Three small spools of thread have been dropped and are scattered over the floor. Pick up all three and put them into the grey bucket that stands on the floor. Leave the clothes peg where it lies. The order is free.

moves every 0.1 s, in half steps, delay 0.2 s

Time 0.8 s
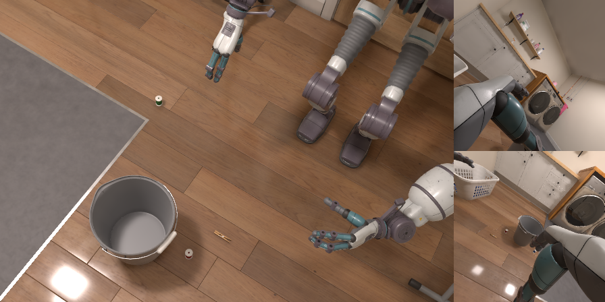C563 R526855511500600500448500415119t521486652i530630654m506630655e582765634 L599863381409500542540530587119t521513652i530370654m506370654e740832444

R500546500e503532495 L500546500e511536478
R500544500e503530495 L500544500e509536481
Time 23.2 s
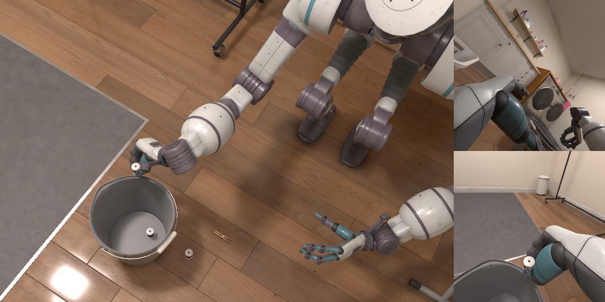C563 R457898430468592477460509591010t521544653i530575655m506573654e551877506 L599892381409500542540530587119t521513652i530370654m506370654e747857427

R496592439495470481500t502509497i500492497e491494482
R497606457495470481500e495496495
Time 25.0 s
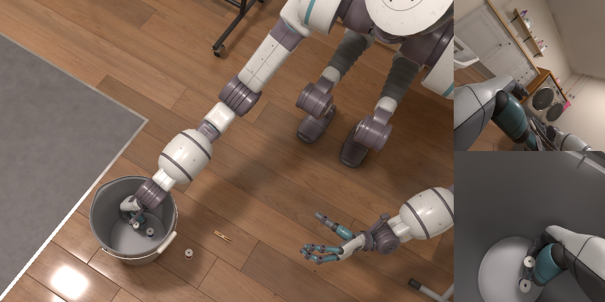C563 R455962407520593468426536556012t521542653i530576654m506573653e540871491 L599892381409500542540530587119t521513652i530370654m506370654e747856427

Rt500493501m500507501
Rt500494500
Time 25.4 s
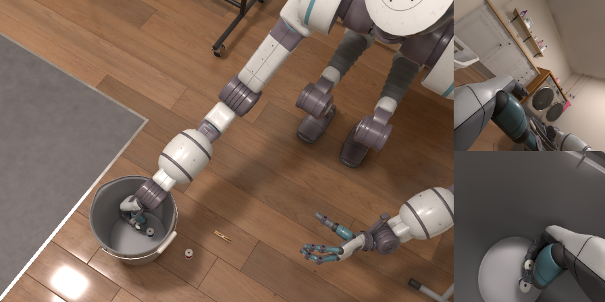C563 R455962407520593468426536556024t521537653i530582654m506580653e540871491 L599892381409500542540530587119t521513652i530370654m506370654e747856427

Rm500501500
hold
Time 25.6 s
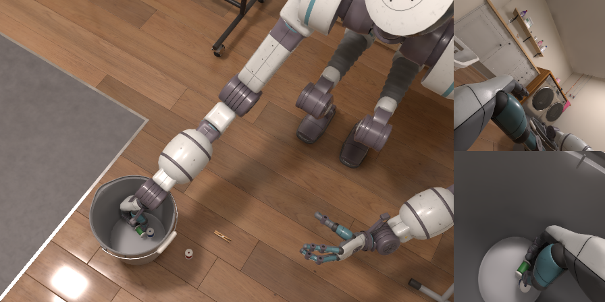C563 R455962407520593468426536556028t521534653i530583654m506581654e540871491 L599892381409500542540530587119t521513652i530370654m506370654e747856427

hold
R502480499499500502500t501498500i500502500m500502500
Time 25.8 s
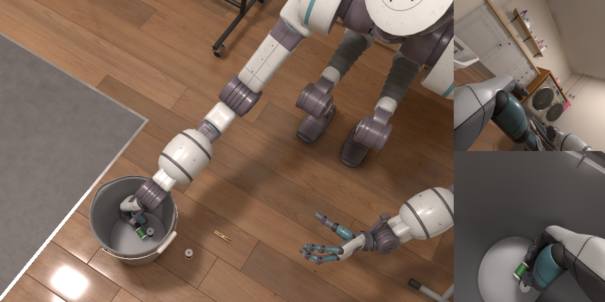C563 R455962407520593468426536556028t521534653i530582654m506582654e540871491 L599892381409500542540530587119t521513652i530370654m506370654e747856427

R504456499497498505500t501495500i500505500m500505500
R508432498498498507500t500492500i500508500m500508500e509510535
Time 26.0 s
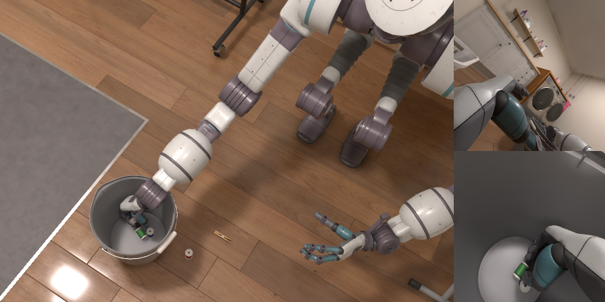C563 R455962407520593468426536556028t521534653i530582654m506582654e540871491 L599892381409500542540530587119t521513652i530370654m506370654e747856427

R510420499496498507500t500490500i500510500m500510500e508510539
R514404498494498510500t500491500i500508500m500508500e514512544
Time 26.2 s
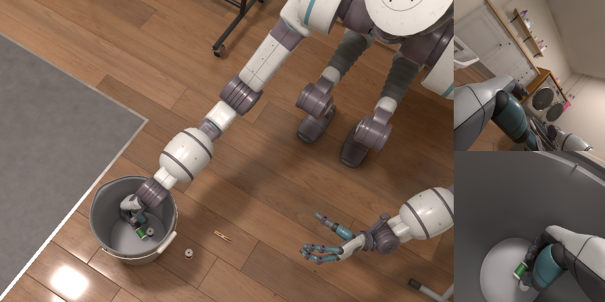C563 R455958406519593467425535556032t521532653i530584654m506584654e541872494 L599892381409500542540530587119t521513652i530370654m506370654e747856427

R519396501493498512500
R525392500491496515500m500502500
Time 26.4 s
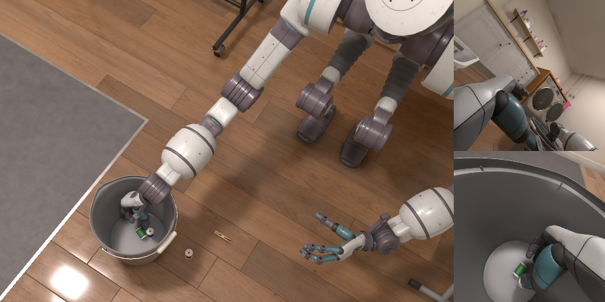C563 R456950406516593466423533555043t521526653i530590654m506590654e542873498 L599892381409500542540530587119t521513652i530370654m506370654e747856427

R531394500492496517500
R539396500492496517500e524510543
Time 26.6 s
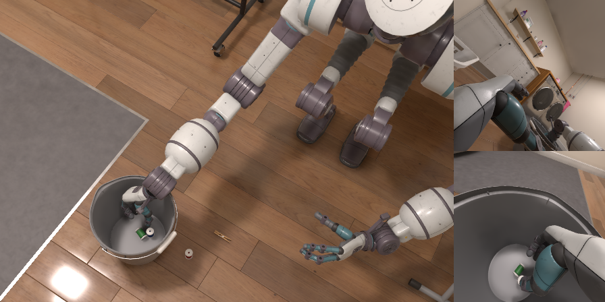C563 R458939406512593464421531554052t521522653i530594654m506594654e544875502 L599892381409500542540530587119t521513652i530370654m506370654e747856427

R549400499490496517500e526510543
R558404501491496519500e532510543
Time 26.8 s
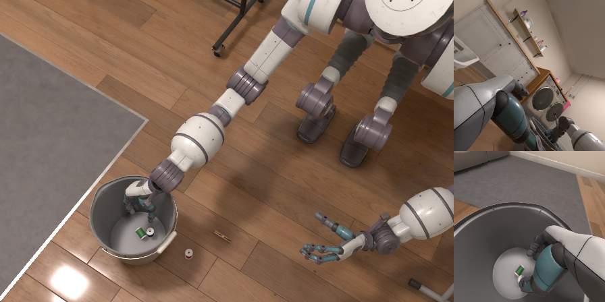C563 R461928406507592461419528552054t521521653i530595654m506595654e547876507 L599892381409500542540530587119t521513652i530370654m506370654e747856427

R568412500491496519500e540512541
R581424501491496519500
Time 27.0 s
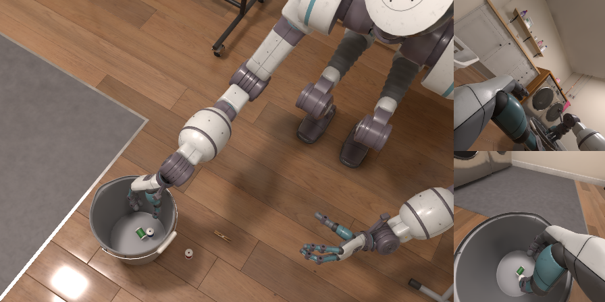C563 R465917406501591458417524550054t521521653i530595654m506595654e550877511 L599892381409500542540530587119t521513652i530370654m506370654e747856427

R593440500491494519500
R605460499491494519500e563512543
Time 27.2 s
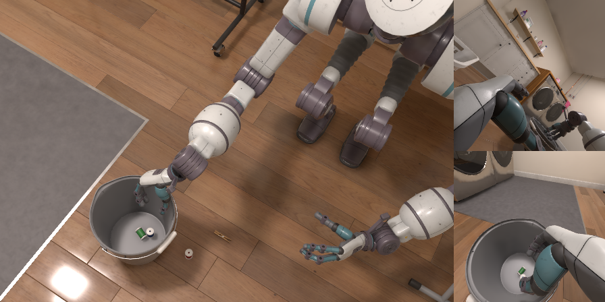C563 R472908406495589455414519548054t521521653i530595654m506595654e554878515 L599892381409500542540530587119t521513652i530370654m506370654e747856427

R610482500490496517500e561508550
R610514500490496517500e535500561
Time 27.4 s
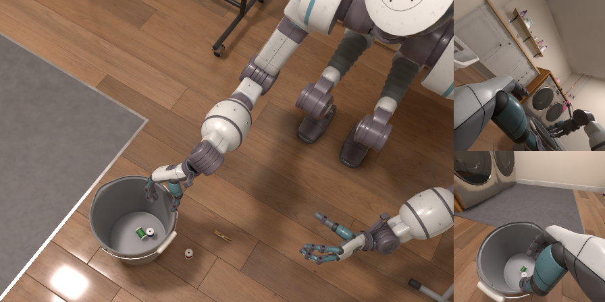C563 R481901406490587453412515546054t521521653i530595654m506595654e560880519 L599892381409500542540530587119t521513652i530370654m506370654e747856427

R603542497492496517500e531496560
R588570497491496515500e540498549
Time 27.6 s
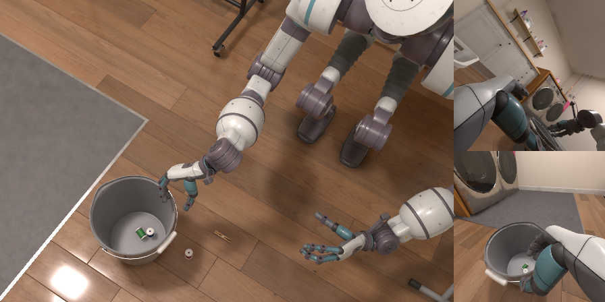C563 R492898406485585450411510544054t521521653i530595654m506595654e566881524 L599892381409500542540530587119t521513652i530370654m506370654e747856427

R572586497493496512500e549500537
R551602497494496510500e540500525
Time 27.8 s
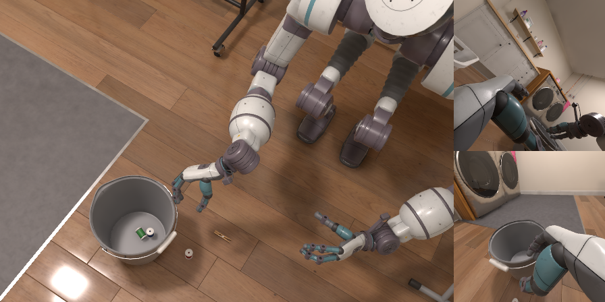C563 R502902405480582447410506543054t521521653i530595654m506595654e569880531 L599892381409500542540530587119t521513652i530370654m506370654e747856427

R531608494496498507500e509498512
R512610493e490498501
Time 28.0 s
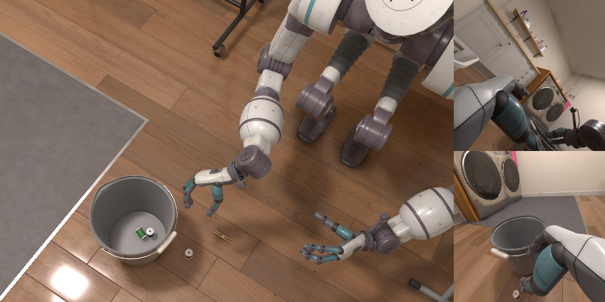C563 R509910405477580445409502542054t521521653i530595654m506595654e574880534 L599892381409500542540530587119t521513652i530370654m506370654e747856427

R497610490e472500489
R484608488e472500479
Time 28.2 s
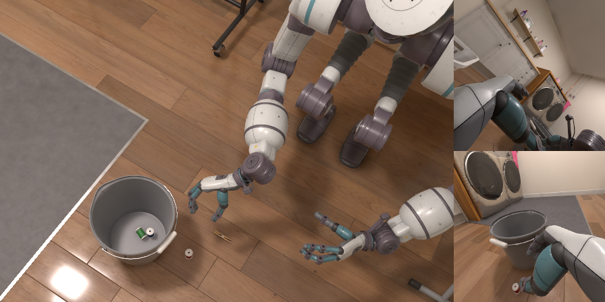C563 R513921404475579444409500541054t521521653i530595654m506595654e576880536 L599892381409500542540530587119t521513652i530370654m506370654e747856427

R476604486e478502471
R473592484e484504465
